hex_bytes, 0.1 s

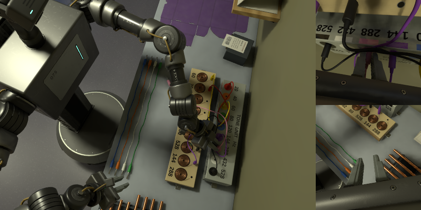R -122 922 64, 56 77 31, 62 -13 -78, 22. L 249 1043 217, 64 67 -37, 50 0 87, 12. Base. Camera 1138, 0 93 36, 100 0 0

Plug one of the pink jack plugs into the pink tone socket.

800800800800800800CCB80E80B804800800800CBA800800800
